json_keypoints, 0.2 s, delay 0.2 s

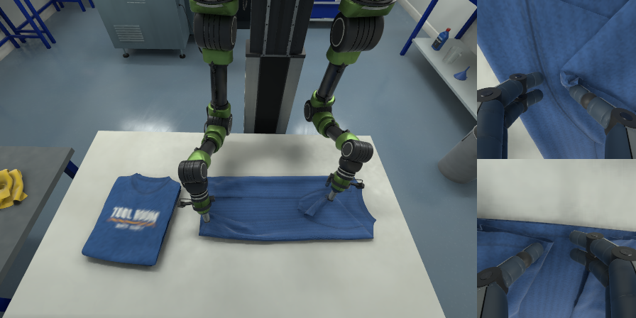R 485 -263 827, -17 0 -99, -95 -26 16, 31, tips 0 -25 146, 12 23 147, -12 23 147. L 385 238 830, -17 0 -99, 93 -34 -16, 30, tips 0 24 145, 12 -23 147, -12 -23 147. Base. Camera 844 -125 1677, -58 -2 -81, -3 100 0
{"right": {"points": [505.3, -263.6, 945.4, 509.2, -256.7, 823.0, 461.1, -270.0, 831.1], "thumb": [0.0, -24.5, 145.6], "index": [11.5, 23.2, 146.7], "middle": [-11.5, 23.0, 146.8]}, "left": {"points": [405.7, 238.0, 948.2, 408.5, 229.7, 825.9, 362.3, 246.4, 833.9], "thumb": [0.0, 23.9, 145.4], "index": [11.5, -23.1, 146.5], "middle": [-11.5, -23.0, 146.6]}, "base": [0.0, 0.0, 0.000]}

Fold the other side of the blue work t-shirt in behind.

{"right": {"points": [483.4, -263.7, 951.1, 487.9, -256.9, 828.7, 439.7, -270.3, 836.7], "thumb": [0.0, -25.1, 145.7], "index": [11.5, 23.8, 146.7], "middle": [-11.5, 23.2, 146.9]}, "left": {"points": [383.5, 238.2, 952.7, 386.8, 229.7, 830.5, 340.7, 246.4, 838.2], "thumb": [0.0, 24.3, 145.3], "index": [11.5, -23.6, 146.7], "middle": [-11.5, -22.8, 146.6]}, "base": [-0.2, 0.0, 0.000]}
